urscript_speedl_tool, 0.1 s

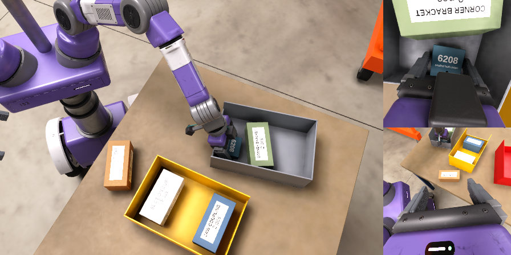R -457 611 279, 75 65 12, 20 -5 -98, 94. L 100 923 372, 38 92 -10, -25 0 -97, 84. Camera 946, -3 90 43, 100 3 0

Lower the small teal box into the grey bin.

speedl(in_tool([0.000, 0.000, 0.000, 0.00, 0.00, 0.00]), a=5) # right
rq_move(0) # right
speedl(in_tool([0.000, 0.000, 0.000, 0.00, 0.00, 0.00]), a=5) # left
rq_move(20) # left
